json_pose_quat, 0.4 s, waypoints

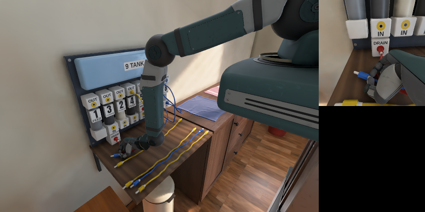R 554 240 1, 24 64 -73, 94 -34 1, 0, tips 18 36 105, 19 55 107, 7 45 63. Camera 13 476 550, 64 -62 -45, -70 -71 -2
{"arm": {"position": [0.554, 0.240, 0.001], "rotation": [0.208, -0.760, -0.534, -0.307], "gripper": 0.000, "thumb": [0.018, 0.036, 0.105], "index": [0.019, 0.055, 0.107], "middle": [0.007, 0.045, 0.063]}}

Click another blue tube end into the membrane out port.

{"arm": {"position": [0.553, 0.242, -0.001], "rotation": [0.228, -0.758, -0.505, -0.343], "thumb": [0.019, 0.040, 0.103], "index": [0.020, 0.050, 0.105]}}
